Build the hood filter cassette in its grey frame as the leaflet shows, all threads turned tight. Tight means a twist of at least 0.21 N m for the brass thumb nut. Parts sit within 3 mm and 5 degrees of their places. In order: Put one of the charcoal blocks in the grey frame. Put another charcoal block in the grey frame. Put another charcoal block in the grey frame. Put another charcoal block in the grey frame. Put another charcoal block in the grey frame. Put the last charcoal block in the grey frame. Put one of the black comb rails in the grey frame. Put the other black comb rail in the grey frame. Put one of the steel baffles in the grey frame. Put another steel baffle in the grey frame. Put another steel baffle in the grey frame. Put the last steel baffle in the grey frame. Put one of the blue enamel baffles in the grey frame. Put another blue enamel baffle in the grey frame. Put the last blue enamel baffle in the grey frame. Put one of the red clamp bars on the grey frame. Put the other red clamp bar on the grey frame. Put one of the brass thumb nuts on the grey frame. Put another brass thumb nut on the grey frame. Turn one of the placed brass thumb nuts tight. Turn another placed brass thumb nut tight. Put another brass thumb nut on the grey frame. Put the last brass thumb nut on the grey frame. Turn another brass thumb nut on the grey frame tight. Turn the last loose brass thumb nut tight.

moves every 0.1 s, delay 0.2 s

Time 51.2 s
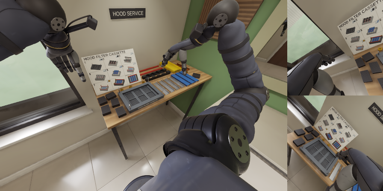C543 R537555357500600500429500570096t515488623i521606624m504606625r487607622l472604602e606564321 L433551338500600500571500429096t515512623i521394624m504394625r487393622l472396602e411525253 E455543

hold
R500498500 L500498500
R500495500e500495500 L500495500e500495500
R500490500e500490499 L500490499e499490500
R500485499e501485499 L500485499e499485500
R500481499e500481499 L500481499e500481500
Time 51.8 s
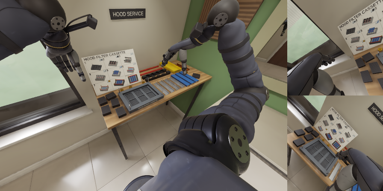C543 R537555357500600500429500570096t515488623i521606624m504606625r487607622l472604602e605564321 L433551338500600500571500429096t515512623i521394624m504394625r487393622l472396602e411526253 E455543

R500477499e499478501 L500477500e501478500
R500473500e498476503 L500473500e502476500
R500474500e498476503 L500474500e501477500
R500478500e500478500 L500478500e500478500
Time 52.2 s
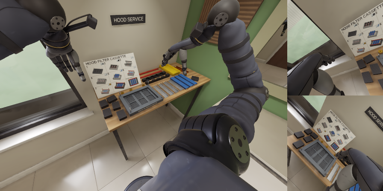C543 R537554357500600500429500570096t515488623i521606624m504606625r487607622l472604602e605564321 L433551338500600500571500430096t515512623i521394624m504394625r487393622l472396602e411525253 E455543

R500478500e500478500 L499479499e500478500
R500480499e500480500 L500480499e500480499
R499482499e500482500 L500481500e500481500
R499480500e500480500 L500480500e500480500
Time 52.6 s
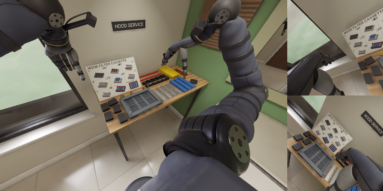C543 R537553357500600500429500570096t515488623i521606624m504606625r487607622l472604602e605564322 L433550338500600500571500429096t515512623i521394624m504394625r487393622l472396602e411525253 E455543

R500480500e500480499 L500480500e499480500
R500478500e500479500 L500478499e500479500
R500479500e500479500 L499479499e500479500
R500480499e500480500 L499480500e500480500
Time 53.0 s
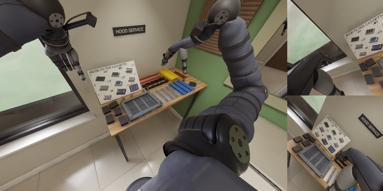C543 R537553357500600500429500570096t515488623i521606624m504606625r487607622l472604602e605564322 L433550338500600500571500429096t515512623i521394624m504394625r487393622l472396602e411526253 E455543

R500481499e501481499 L500481500e500481500
R500481500e500481500 L500481500e500481500
R500481500e500481500 L500481500e500481500
R500481500e500481500 L500481500e500481500
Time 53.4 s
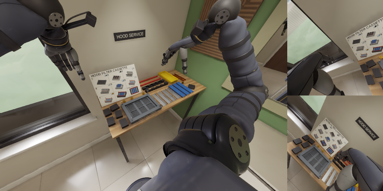C543 R537553357500600500429500571096t515488623i521606624m504606625r487607622l472604602e605563322 L433550338500600500571500429096t515512623i521394624m504394625r487393622l472396602e411524253 E455543

R500480499e500481500 L500481499e500481500
R500480499e500481500 L500481499e500481500
R500482500e500481499 L500482500e499481500
R500482500e501481499 L500481500e499480500
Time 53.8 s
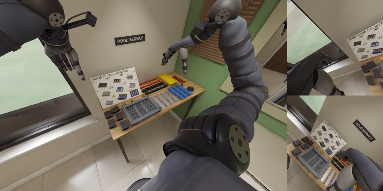C543 R537553356500600500429500570096t515488623i521606624m504606625r487607622l472604602e605564322 L433550338500600500571500429096t515512623i521394624m504394625r487393622l472396602e411525253 E455543

R500483500e502481497 L500482500e499481500
R500486500e502483496 L500486499e498484500
R500491499e501489498 L500492499e499490500
R499496499 L499496500e500496500
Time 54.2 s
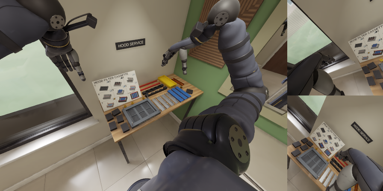C543 R537554357500600500429500571096t515488623i521606624m504606625r487607622l472604602e605565321 L433551338500600500571500430096t515512623i521394624m504394625r487393622l472396602e411526253 E455543

hold
L500499500
hold
hold
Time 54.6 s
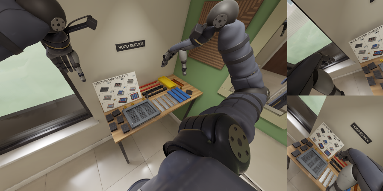C543 R536555357500600500429500570096t515488623i521606624m504606625r487607622l472604602e606564320 L433551338500600500571500430096t515512623i521394624m504394625r487393622l472396602e411525253 E455543

hold
B500500496
B500500489
B500500480
R502500500 B500500472
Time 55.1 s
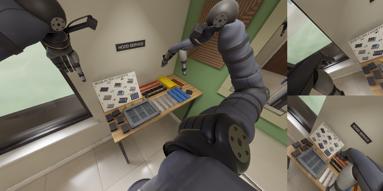C543 R536555357500600500429500570096t515488623i521606624m504606625r487607622l472604602e606564321 L433551338500600500571500429096t515512623i521394624m504394625r487393622l472396602e411525253 E455543

L503500501 B500500464
B500500456
R502499500 B500500449
B500500443
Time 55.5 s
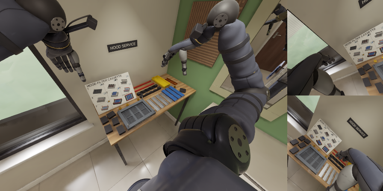C543 R537555356500600500429500571096t515488623i521606624m504606625r487607622l472604602e606564320 L433552338500600500571500429096t515512623i521394624m504394625r487393622l472396602e411525253 E455543

B500500438
B500500433
R501500499 L501499500 B500500428
B500500424
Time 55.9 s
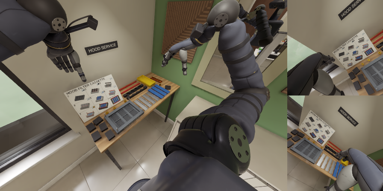C543 R537555357500600500429500571096t515488623i521606624m504606625r487607622l472604602e606564320 L433552338500600500571500429096t515512623i521394624m504394625r487393622l472396602e411525253 E455543

B500500422
B500500420
B500500419
B500500418
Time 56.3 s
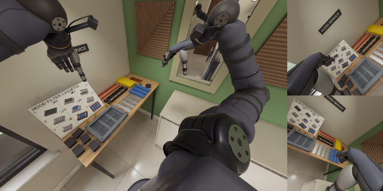C543 R537555356500600500429500571096t515488623i521606624m504606625r487607622l472604602e609564317 L434552339500600500571500429096t515512623i521394624m504394625r487393622l472396602e412525257 E455543

B500500419
B500500421
B500500424
B500500428
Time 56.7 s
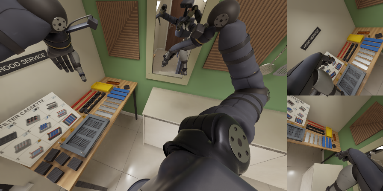C543 R537555356500600500429500571096t515488623i521606624m504606625r487607622l472604602e606564320 L434551339500600500571500429096t515512623i521394624m504394625r487393622l472396602e411525254 E455543

B500500432
B500500437
B500500442
B500500449
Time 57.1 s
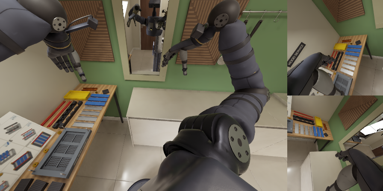C543 R537555356500600500429500571096t515488623i521606624m504606625r487607622l472604602e608564318 L434551339500600500571500429096t515512623i521394624m504394625r487393622l472396602e412525256 E455543

L499500499 B500500456
R498499500 B500500463
B500500471
L498500499 B500500479
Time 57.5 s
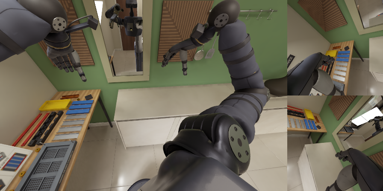C543 R537555356500600500429500571096t515488623i521606624m504606625r487607622l472604602e606564320 L434551339500600500571500429096t515512623i521394624m504394625r487393622l472396602e411525254 E455543

R498500499 B500500488
L498500498
B505500500
B514500500
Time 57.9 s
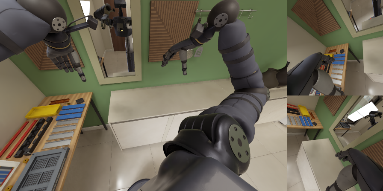C543 R537555357500600500429500571096t515488623i521606624m504606625r487607622l472604602e605564320 L433551338500600500571500429096t515512623i521394624m504394625r487393622l472396602e411525253 E455543

B524500500
L496502505 B533500500
B541500500
B548500500
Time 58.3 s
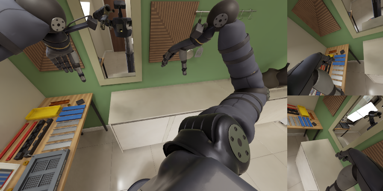C543 R536554357500600500429499570096t515488623i521606624m504606625r487607622l472604602e604564322 L433551338500600501571501429096t515512623i521394624m504394625r487393622l472396602e409525255 E455543

B554500500
B559500500
B563500499
B566500499
